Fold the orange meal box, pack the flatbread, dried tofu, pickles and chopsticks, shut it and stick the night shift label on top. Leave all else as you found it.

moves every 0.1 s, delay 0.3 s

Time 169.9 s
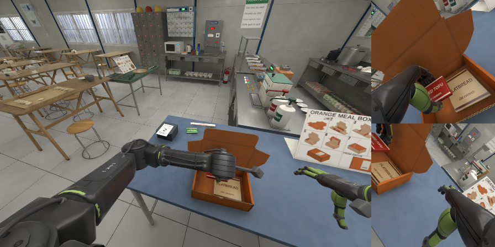C537 R614615296500600500496500600096t515464606i521630607m504630608r487631604l469625583e630557198 L539624325500600500475500403053t514490624i521423626m504422625r487423621l472426609e460588321

hold
hold
hold
R500500499
L498499499
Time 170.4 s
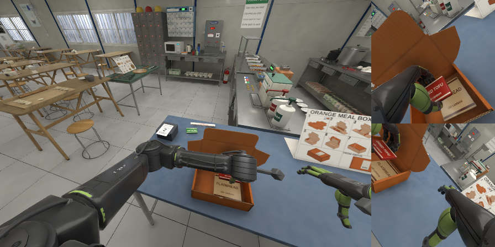C537 R616615297500600500496500600096t515464606i521630607m504630608r487631604l469625583e630556198 L549623324500600500476500403053t514490624i521423626m504422625r487423621l472426609e469587319

hold
hold
hold
hold
L499507500
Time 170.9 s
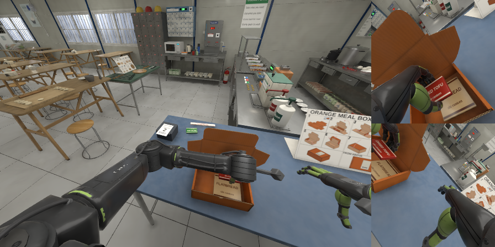C537 R616615297500600500496500600096t515464606i521630607m504630608r487631604l469625583e630556198 L549624324500600500475500403053t514490624i521423626m504422625r487423621l472426609e469587319

L499517500
L498526500
L498531500
L499534499
L499533499t502475496i500515497r500503500
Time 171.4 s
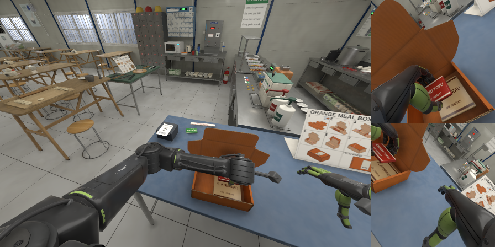C537 R616615297500600500496500600096t515464606i521630607m504630608r487631604l469625583e630556198 L549629324500600500475500403053t514490624i521423626m504422625r487423621l472426609e468589318

L499525499e500508495
L499517500
L499510500
L499505499t501481498i500511498m500505499
Lt500493500i500504500m500502500r500501500
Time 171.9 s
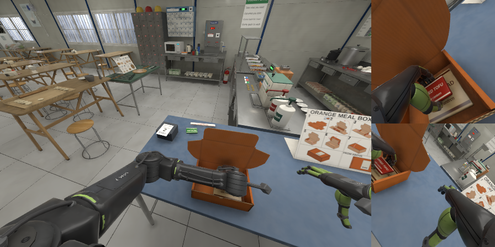C537 R616615297500600500496500600096t515464606i521630607m504630608r487631604l469625583e630556198 L549646324500600500475500403053t514490624i521423626m504422625r487423622l472426609e467596315

Lt500501500i500499500m500499500r500499500l500499500
Lt500503500i500497500m500497500r500496500l500496500
Lt500504500i500495500m500494500r500494500l500494500
Lt500507500i500488500m500489500r500490500l500484499
Lt500504500i500488500m500488500
